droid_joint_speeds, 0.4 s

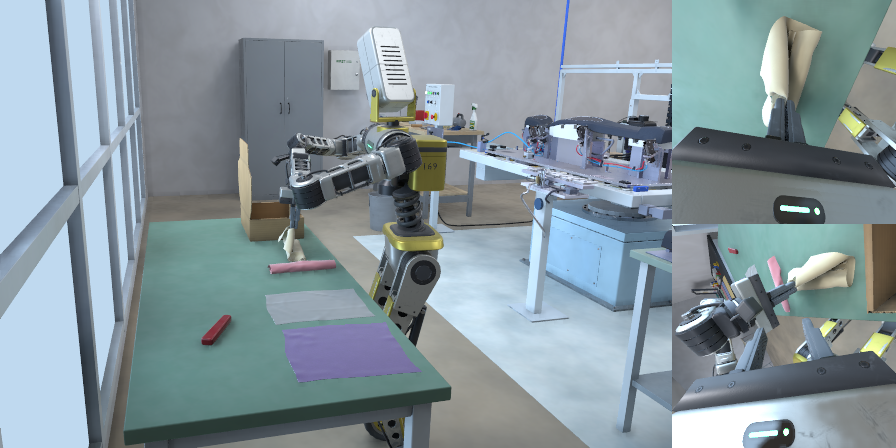R joints 40 72 -39 127 -61 60 -139, 336 -134 211, 1 82 -58, -1 -57 -82, 50. L joints 70 15 -81 109 68 -100 4, 359 -6 95, 10 1 -100, -99 -5 -10, 2. Torso joints 453. Base. Camera 424 1893 580, -10 -96 -25, -99 10 2

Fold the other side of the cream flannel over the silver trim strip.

[0.00, 0.00, 0.00, 0.00, 0.00, 0.00, 0.00, 0.54, 0.04, -0.03, -0.22, 0.30, -0.06, 0.04, 0.38, 0.97, -0.001, 0.000, 0.000, 0.000]
